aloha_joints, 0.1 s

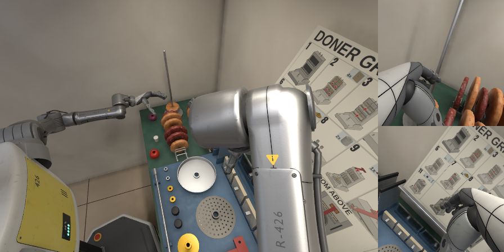R joints 89 59 -43 95 -107 100 -130, 620 -169 511, 0 0 -100, 100 0 0, 104, tips 9 -10 133, 25 112 135, 7 113 135, -11 113 131. L joints -11 57 -3 107 38 -12 76, 594 501 165, 60 -62 -51, -79 -56 -25, 104, tips 9 12 133, 24 -114 134, 6 -120 131, -11 -115 130. Torso joints 689. Base. Camera 400 -318 899, 28 60 -75, 88 -46 -4
[-0.192, 1.002, -0.051, 1.872, 0.669, -0.210, 1.326, 1.00, 0.009, 0.012, 0.133, 0.024, -0.114, 0.134, 0.006, -0.120, 0.131, -0.011, -0.115, 0.130, 1.552, 1.036, -0.744, 1.659, -1.863, 1.751, -2.277, 1.00, 0.009, -0.010, 0.133, 0.025, 0.112, 0.135, 0.007, 0.113, 0.135, -0.011, 0.113, 0.131, 0.689, 0.000, 0.000, 0.000]

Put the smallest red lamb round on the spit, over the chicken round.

[-0.196, 1.063, -0.085, 1.940, 0.551, -0.255, 1.347, 1.00, 0.009, 0.012, 0.132, 0.024, -0.114, 0.134, 0.006, -0.117, 0.133, -0.011, -0.115, 0.131, 1.553, 1.036, -0.744, 1.658, -1.863, 1.751, -2.278, 1.00, 0.009, -0.010, 0.133, 0.025, 0.112, 0.135, 0.007, 0.113, 0.135, -0.011, 0.114, 0.131, 0.688, 0.000, 0.000, 0.000]
